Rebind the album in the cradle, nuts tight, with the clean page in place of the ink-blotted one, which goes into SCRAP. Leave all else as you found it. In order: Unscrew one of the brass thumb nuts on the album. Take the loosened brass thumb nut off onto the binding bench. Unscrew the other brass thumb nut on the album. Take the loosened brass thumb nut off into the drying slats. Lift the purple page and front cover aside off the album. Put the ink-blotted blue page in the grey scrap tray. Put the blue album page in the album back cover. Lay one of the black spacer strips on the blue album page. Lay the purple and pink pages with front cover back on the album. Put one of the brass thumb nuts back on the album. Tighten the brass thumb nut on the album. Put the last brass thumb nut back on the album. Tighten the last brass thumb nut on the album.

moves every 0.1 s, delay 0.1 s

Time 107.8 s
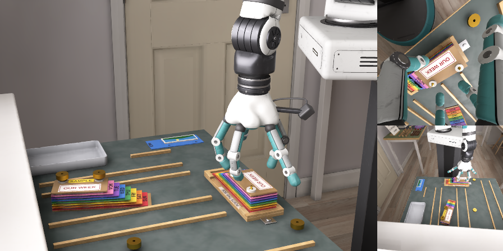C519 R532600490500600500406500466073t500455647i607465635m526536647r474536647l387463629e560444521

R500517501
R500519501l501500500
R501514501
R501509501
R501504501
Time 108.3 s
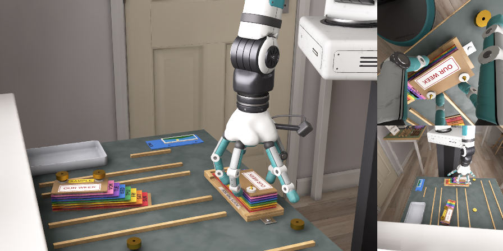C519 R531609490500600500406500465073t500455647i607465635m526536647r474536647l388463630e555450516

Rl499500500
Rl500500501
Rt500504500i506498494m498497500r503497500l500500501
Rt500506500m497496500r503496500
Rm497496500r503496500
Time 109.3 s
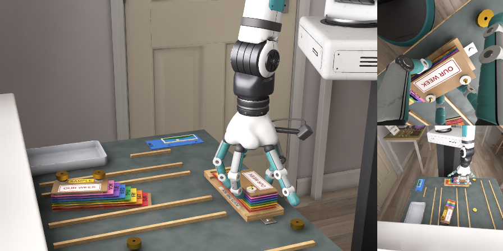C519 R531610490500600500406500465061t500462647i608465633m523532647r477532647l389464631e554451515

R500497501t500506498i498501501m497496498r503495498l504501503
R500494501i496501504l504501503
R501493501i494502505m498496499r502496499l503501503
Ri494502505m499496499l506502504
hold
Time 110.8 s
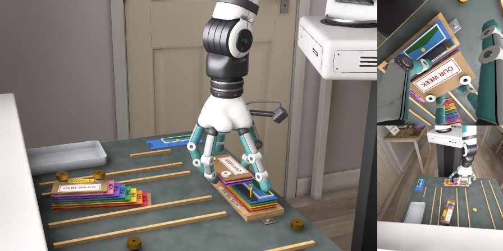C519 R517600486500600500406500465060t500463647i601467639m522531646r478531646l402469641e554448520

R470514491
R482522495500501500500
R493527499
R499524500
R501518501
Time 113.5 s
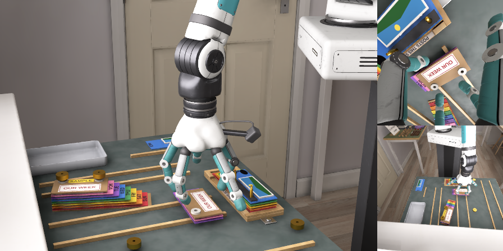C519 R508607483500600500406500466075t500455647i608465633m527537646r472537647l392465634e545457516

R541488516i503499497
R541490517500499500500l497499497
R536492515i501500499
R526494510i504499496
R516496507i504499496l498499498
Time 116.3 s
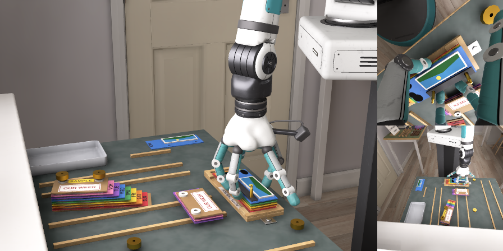C519 R531611492500600500406500465060t500461647i612463630m522531647r478531647l389464631e553452515

R501495501i494502505m498497499r502496499l504501503
R501492501i494502505l503501502
R501494501i495502504r502495499l502501502
Ri495502504m499496499l505502504
Ri495501504
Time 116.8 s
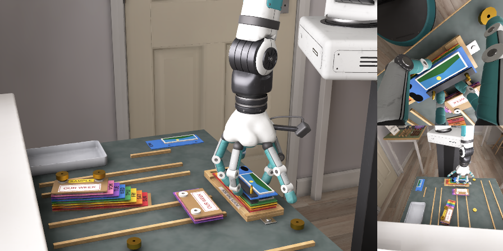C519 R531609492500600500406500465059t500462647i605466636m522531647r479530647l394466635e554450516

Rl502501501
R500498501i499500501r501495499l501500501
R500493501i502499498l502500501
R501487501500501500500
R501483501501503500500l500500499
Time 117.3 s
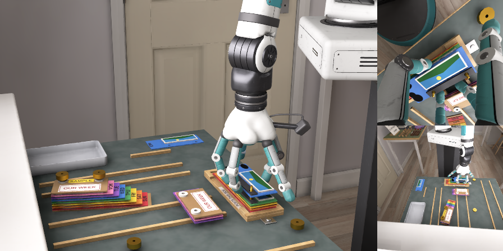C519 R531607492500600500406500466059t500462647i601467639m522531647r478530647l399467639e555450517

R501482499501507501500i504499497l501501500
R502486491503517501500l502501501
R503491483505527501500
R504495477506532500500
R504497473507537499500
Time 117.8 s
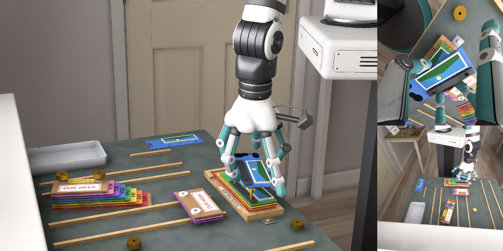C519 R532600486500600506400500497059t500462647i602467639m522531647r478530647l402468640e560446518

R504498470508542498500
R505499469508543497500
R505500469507543496500
R504500470506544495500
R503500472505541494500
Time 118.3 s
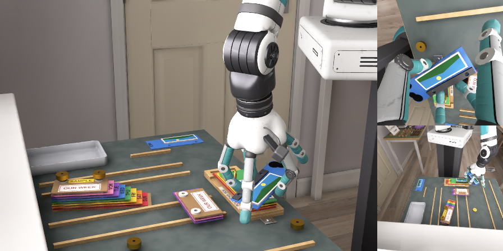C519 R534600469515598516428500570059t500462647i602467638m522531647r478530647l402468640e559454508

R503501476503533494500
R503502482503523492500
R501503488504511489500
R500505493504503487500
R500507497504500488500
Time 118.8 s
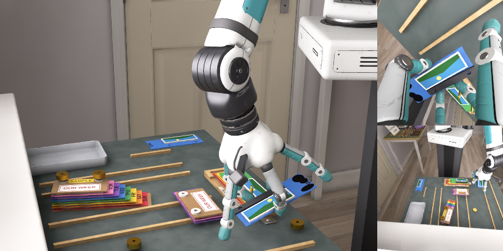C519 R536602458537592513466500594059t500462647i602467638m522531647r478530647l402468640e552463502

R500506500503500490500
hold
R501500501500500499500
Rm500496499
hold
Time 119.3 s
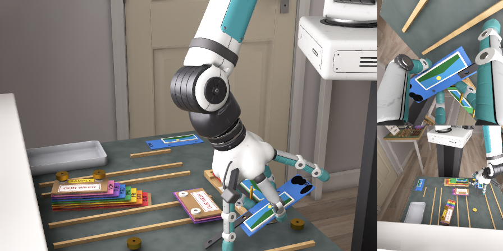C519 R536604458548586517466500594059t500462647i602467638m522531647r478530647l402468640e547472499

hold
R507499503
R513498506
R517498507
R519499507
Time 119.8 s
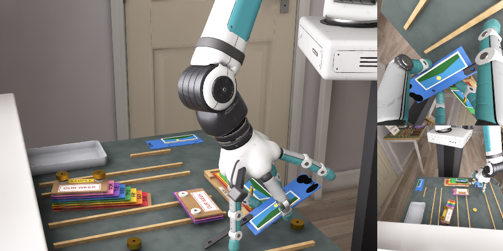C519 R539604459548586517466501594059t500462647i602467638m523530647r478530647l402468640e549470499

R520499508
R520499508
R517499507
R513499506
R508499504
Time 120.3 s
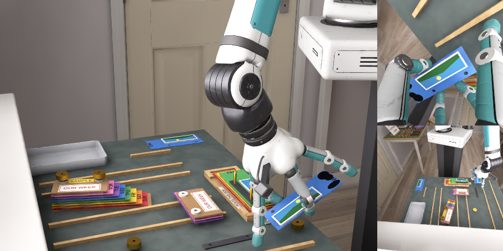C519 R549604463548586517466500594059t500462647i602467638m523530647r478530647l402468640e553466500

hold
hold
hold
R497493503500499501500
R492487506500496502500
R481488514499487503500
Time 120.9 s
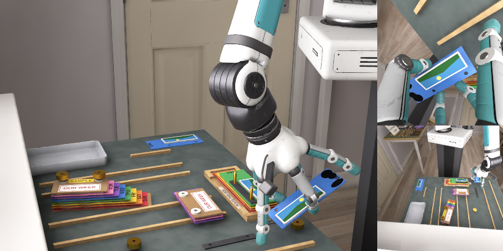C519 R550603464547586517466500594059t500462647i602467638m523530647r478530647l402468640e554464501

R469493522498477504500
R461496526497471505500
R459499528497468505500
R459499530496467504500
R459499530495467504500m499496499r500495499
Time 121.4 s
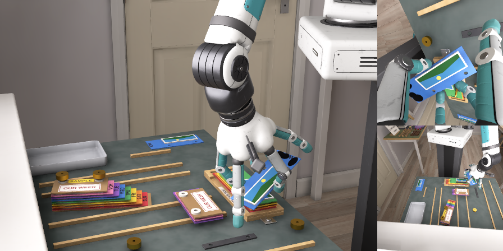C519 R532599475530590530429500571059t500462647i602467638m523530646r478530647l402468640e552461505

R458499530495467503500
R458499530495467503500
R459499530495467503500
R459499530494467502500
R458499530494467500500
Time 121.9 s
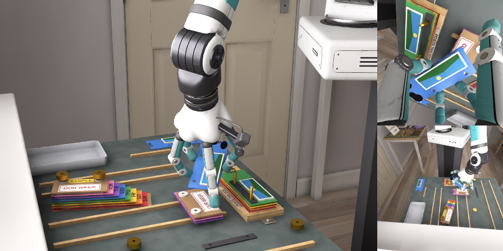C519 R508599492506595532401501516059t500462647i602467638m523530646r478530647l402468640e548457513

R458499530495467500500
R458499530495467500500
R459499530494467499500
R461499529495469498500
R462499528496471498500
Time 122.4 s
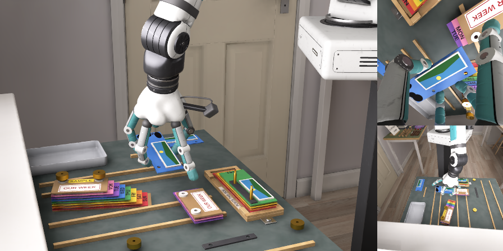C519 R484600508491598519411500454059t500462647i602467638m523530646r478530647l402468640e540455526

R463499526496472497500
R464498525497472497500
R464498525497472497500
R464499526498472496500
R463499527498472496500
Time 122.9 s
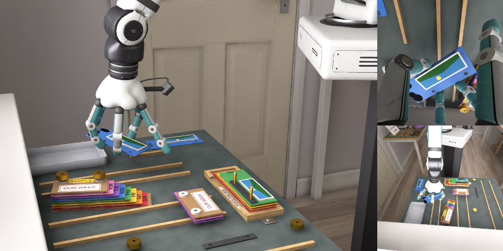C519 R463599522490599506448500415059t500462647i602467638m523530646r478530647l402468640e531459538

R461499527498470495500
R460500528499468495500
R462504527500472496500
R468508523500479497500
R481512514500488499500
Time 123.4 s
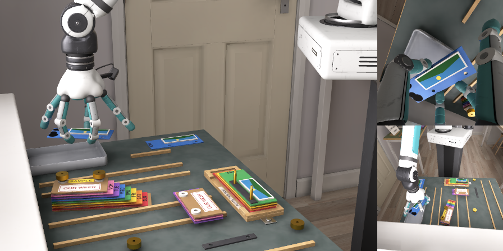C519 R441600536499600500501500400059t500462647i602467638m523530646r478530647l402468640e519472548

R493512506
R500507502r502496499
hold
R501499500
hold
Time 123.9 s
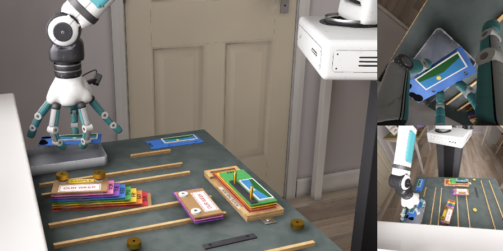C519 R436605540500600500511500401059t500462647i602467638m523530646r478530647l402468640e515479550

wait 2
R501501502
R501504503
R501507503
R500509501
R501509500r501495499
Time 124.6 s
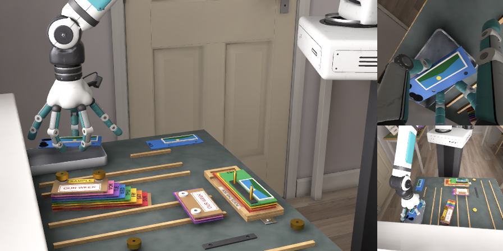C519 R436608541500600500511500401059t500462647i602467638m523530646r479530647l402468640e515480550

R502508501t500504499i502500499m499497499r500496499
R501504501t500501500i501500500m500499500r500499500
Rt500499500m500501500r500501500
Rm501501500
Rm501501500r499501500
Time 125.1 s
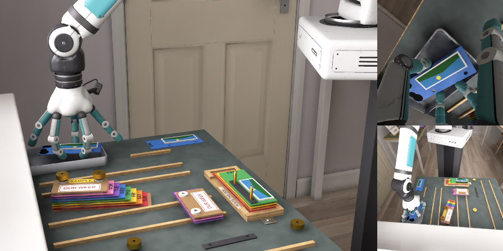C519 R436611541500600500511500401061t500461647i602467638m523531647r478531647l402468640e514483550

Rt500499500m501501500r499501500
Rt500498500m501501500r499501500
Rm501501500r499501500
Rt500500499i505498496r498502500l493498496
Ri508497493r499501500l490497493
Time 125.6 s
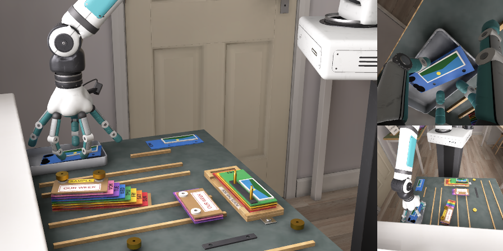C519 R436611541500600500511500401065t500459647i601467639m524533647r477532647l402468640e514483550

Rt500501500r499500499l490496492
Ri507498494l492497493
Ri507498494
R501498501i507498494l497499497
R501494501i504499496
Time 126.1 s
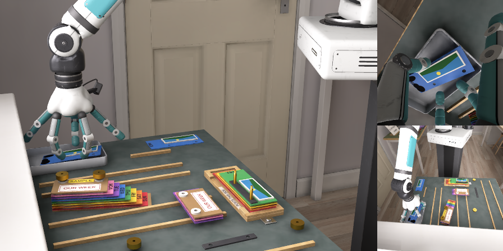C519 R436611541500600500511500401065t500460647i609464632m524533647r476533647l389464630e514483550

R501489501i502499498l499500499
R501487501
R501488501
R501492501
hold
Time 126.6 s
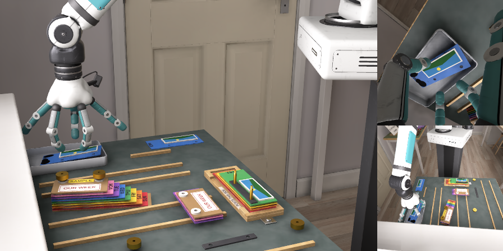C519 R436606541500600500511500401065t500460647i613463629m524533647r476533646l388464629e515480550

hold
R501499500
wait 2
Rt500497501m501502501r499502501
Rt500485504m508511504r492512504
Rt500468504m518526504r483524504
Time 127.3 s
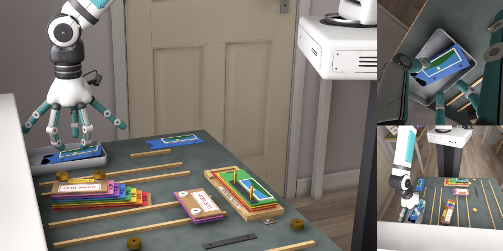C519 R436606540500600500511500401066t500459647i613463629m524533647r476533647l388464629e515479550

Rt500462500m522530500r476534500
Rt500470497m520528496r482525497
Rt500482496r488517496
Rt500489497r494508497
hold
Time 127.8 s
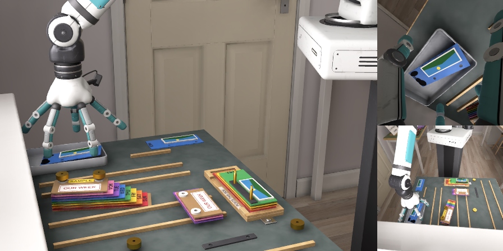C519 R436606540500600500511500401155t500414648i613463629m551570648r450569648l388464629e515479550

Rt500498499
R502499502500502500500t500506500m499498500r501498500
R503499503500504500500t500510500m496495500r504494500
R505499504499507500500t500511500m495493500r506492500
R508500505499510500500t500510499m494492499r506492499
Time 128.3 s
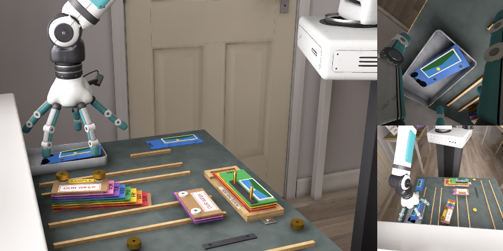C519 R436606541500600500508500400156t500415647i613463629m551570647r449570647l388464629e515479550

R511500506500513500500t500508500m494492499r506492499
R513500507500517500500t500506500m494492500r506492500
R514500509500520500500t500505500m494492500r506492500
R516500510500521500500t500505500m494492500r506491500
R516500510500521500500t500506500m494491500r506491500
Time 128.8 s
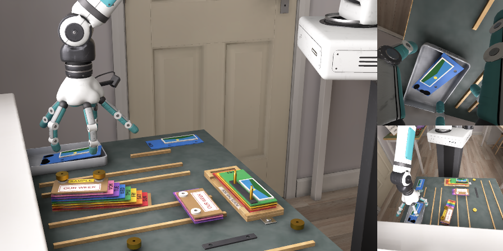C519 R442606544500600500480500402125t500428647i613463629m541557647r459556647l388464629e517475552

R516500510500521499500t500508500m494491500r507491500
R516500509500521499500t500508500m493491500r507491500
R516500509500521500500t500508500m493491500r507491500
R516500509500521500500t500508500m493491500r507491500
R515500510500522500500t500508500m493490497r507490496
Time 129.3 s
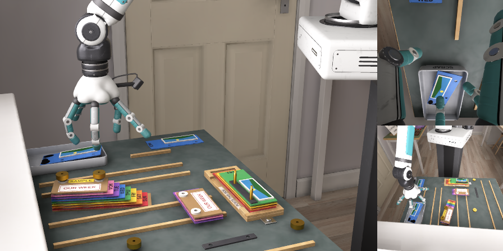C519 R450607549500600500442500419095t500439647i613463629m531543647r469543647l388464629e520470554

R515500510500522500500t500508500m493490493r507490492
R516500510500521500500t500509500m493491490r506491490
R516500509500521500500t500510498m494492489r506492490
R516500509500521500500t500511494m494492492r506492493
R515500510500521500500t500511490m498497496r502497496
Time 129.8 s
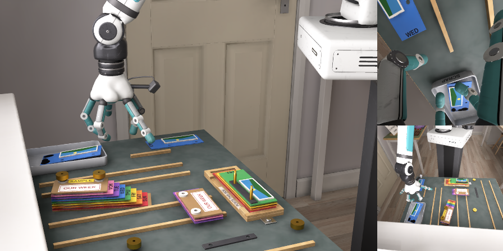C519 R459608554500600500414500449061t500453646i613463629m520528636r480528636l388464629e523465556

R515500510500521500500t500511489m498497499r502498499
R516501510500522500500t500510492m499498500r501498500
R516500509500522500500t500506498m499499499r501499499
R516500509500521500500t500499503i498501502m498497499r502497499l503501503
R516500510500521500500t500497500i500500499m499499500r500499500l499500500
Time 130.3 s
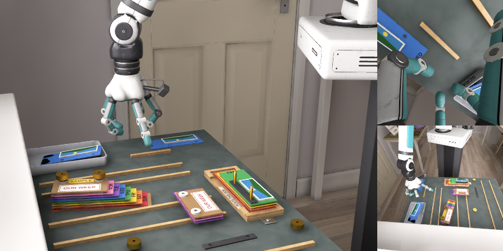C519 R467608559500600500401500489042t500470634i613463629m517523633r484523632l388464629e525462559

R516500510500521500500t500501498i500500499
R515500509500521500500t500504497
R516501509500521500500
R516501510500522500500t500503499i500500501
R515500510500522500500
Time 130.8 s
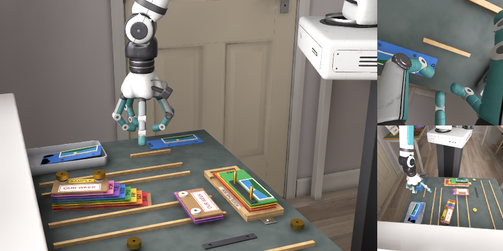C519 R475609564500600500405500530039t500471633i612463629m516522632r484522632l387464629e528459562

R515500509500521500500i500500501
R516500509500521500500
R516500510500521500500
R516500510500521500500i501500499
R516501509500521500500
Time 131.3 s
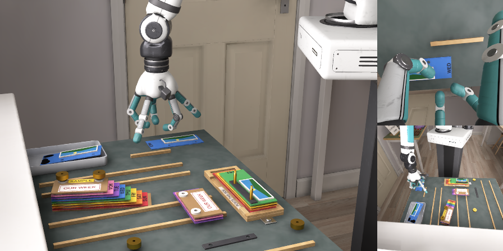C519 R483610569500600500425499566038t500473632i611464631m516522632r484522632l387464629e530456565

R515501509500521500500i502499498
R514500509500519500500
R512500508500516500500
R510500506500514500500i501500499
R508500504500510500500
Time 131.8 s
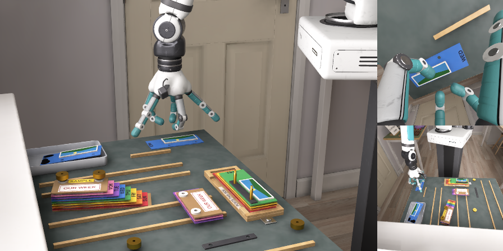C519 R491610573500600500455500589038t500473632i613463629m516522632r484522632l387464629e532454568

R506499503500507500500
R504499502500504500500
hold
Ri502499498
hold
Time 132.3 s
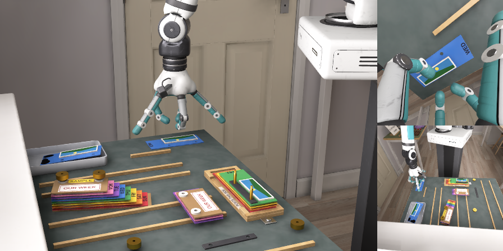C519 R494610575500600500466500594038t500473632i611464631m516522632r484522632l387464629e533454569

hold
R500506501
R500514502
R500518502
R501518501
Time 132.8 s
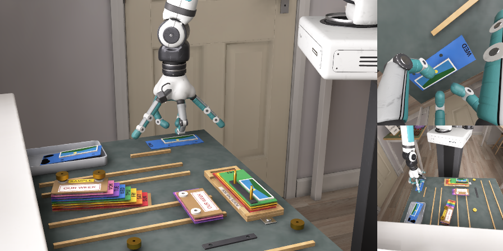C519 R493615575500600500466500594038t500473632i613463629m516522632r484522632l387464629e531456569

R502514500
R501509500
R501505500
hold
hold
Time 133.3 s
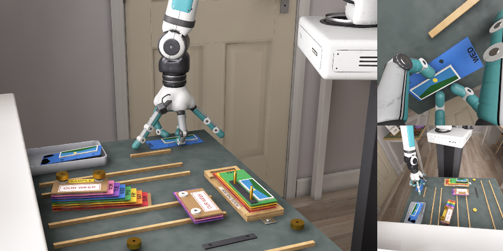C519 R493620575500600500466500594038t500473632i613463629m516522632r484522632l387464629e526461570

Rt500501500m500499500r501499500
Rt500504500m498496500r503497500
hold
Rt500504501m497496501r503497501
R501500501t500500499m499499499r500499499l501500501
Rt500502498i498501502m498498498r501498498l503501503
Rt500504496i494502505m498496496r502496496l506502505
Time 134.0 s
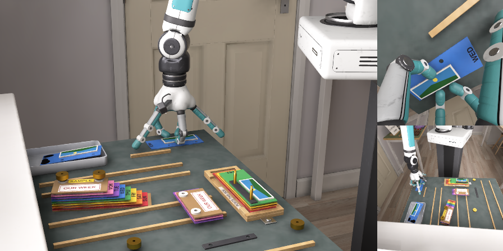C519 R493620575500600500466499594033t500475633i613463629m514520633r486520633l387464629e527461570

Ri493503506l507502506
Rt500505498i494502505m498496498r502496498l506502505
Ri494502505l506502505
Ri494502505l506502505
Ri494502505l506502505
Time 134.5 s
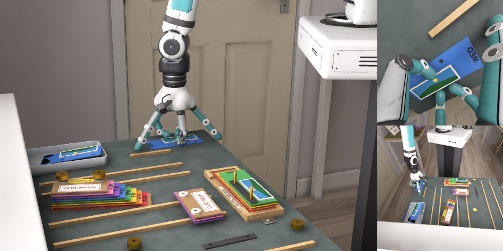C519 R493620575500600500466500594032t500476632i606466635m514520632r486520632l394466635e526461570

hold
hold
R501498500t500504498i495502504m499496498r501496498
R501496501m500496498
R501495501i496501503r500496498
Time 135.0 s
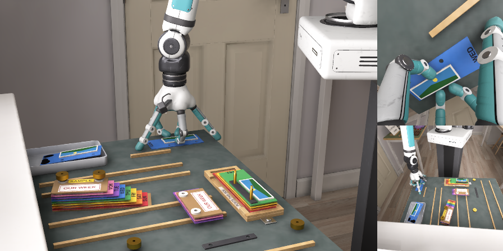C519 R493620575500600500466500594032t500476632i604467637m513520632r487520632l396467637e527461570

R501494501
hold
R500498500
hold
Rt500504497m501497499r499497499
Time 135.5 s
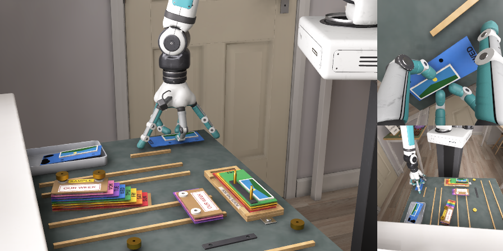C519 R493618575500600500466500594032t500475633i600468640m513519632r487519632l400468640e528460570

R501498501
R501493501
R501487500500499500500i500500499
R501482500500495500500
R501480500500488500500
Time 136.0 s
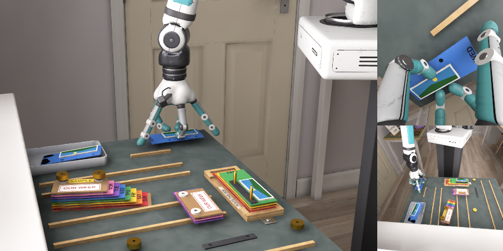C519 R493615575500600501465500594032t500475633i599468640m514519632r486519632l400468640e530458569

R503475498499474500500
R505472493499460500500
R511477483500453500500
R516486474500451500500
R518494471500450500500
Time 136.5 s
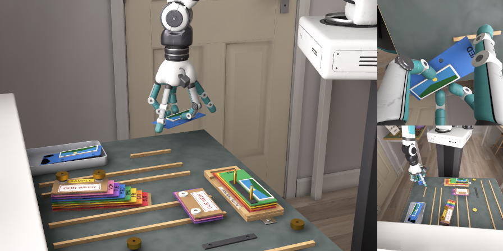C519 R496603571500600500420500560032t500475633i596469643m514519632r486519632l400468640e539448566

R518498470500450500500m502497499r498497499l499499499
R519500470500450500500
R519499470500450500500l500499500
R518499469500450499500r500497499l502501501
R519500469499450499500
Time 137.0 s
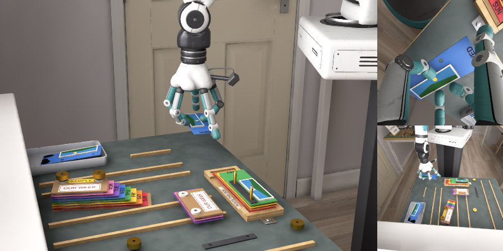C519 R505601554499600501405500468033t500475633i595469643m515519632r485519632l399467639e544444556

R519500470499451500500
R519499470499451500500m500497499l503501501
R519499470500450500500l504501502
R519499470500450500500l504501502
R519499470499450500500l505501502
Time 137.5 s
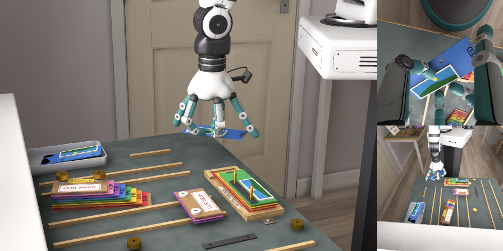C519 R515601536500600501472500404033t500475632i595469643m515519632r485519632l404469642e548443545

R519499470499450499500
R519499470500450499500
R519499470499451500500
R519499470499451500500
R519499470499450500500
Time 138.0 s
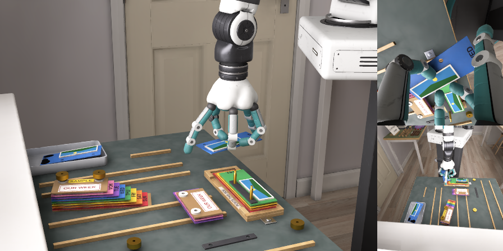C519 R526601519500600500563500422033t500475632i595469643m515519632r485519633l409470644e553442535

R518499470499450500500
R518499470500450500500
R518500470500451499500
R518501471499454499500
R514503479499471500500
